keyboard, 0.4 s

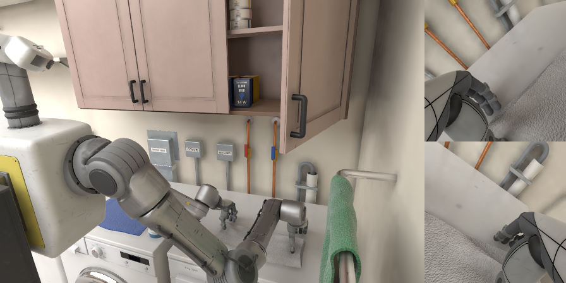R 293 736 890, 2 100 2, 50 -2 87, 104, tips 8 -13 132, 24 108 136, 7 113 136, -11 113 131. L 34 731 1013, 4 100 5, -58 6 -81, 45, tips 14 -21 134, 25 -81 135, 7 -82 135, -11 -82 131. Camera 754, -2 32 95, 100 5 0

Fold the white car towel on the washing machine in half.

R> d1 w4 x13 thumb 0 2 1
